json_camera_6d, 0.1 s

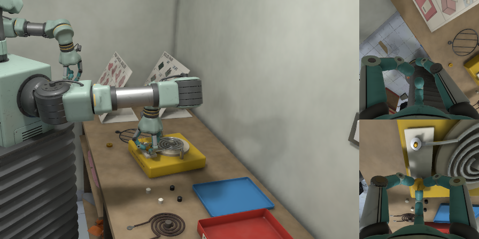R -119 121 1392, -8 91 40, 99 12 -6, 20, tips 0 -19 132, 15 10 131, -15 9 132. L -475 -182 1616, 5 80 59, 97 -19 17, 10, tips 0 -1 147, 16 -9 108, -17 -9 108. Base. Camera 756, 8 -91 -40
{"right": {"position": [-0.119, 0.121, 1.392], "rotation": [0.100, -0.390, 0.915, 0.991, 0.117, -0.059], "gripper": 0.020, "thumb": [0.000, -0.019, 0.132], "index": [0.015, 0.010, 0.131], "middle": [-0.015, 0.009, 0.132]}, "left": {"position": [-0.475, -0.182, 1.616], "rotation": [-0.251, -0.562, 0.788, 0.966, -0.191, 0.172], "gripper": 0.010, "thumb": [0.000, -0.001, 0.147], "index": [0.016, -0.009, 0.108], "middle": [-0.017, -0.009, 0.108]}, "base": [0.000, 0.000, 0.000]}

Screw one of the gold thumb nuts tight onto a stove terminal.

{"right": {"position": [-0.119, 0.120, 1.392], "rotation": [0.638, -0.263, 0.724, 0.766, 0.313, -0.561], "gripper": 0.006, "thumb": [0.000, -0.003, 0.121], "index": [-0.005, -0.004, 0.113], "middle": [0.006, -0.004, 0.113]}, "left": {"position": [-0.474, -0.182, 1.616], "rotation": [-0.251, -0.562, 0.788, 0.966, -0.191, 0.172], "gripper": 0.010, "thumb": [0.000, -0.001, 0.147], "index": [0.016, -0.010, 0.109], "middle": [-0.017, -0.009, 0.108]}, "base": [0.000, 0.000, 0.000]}
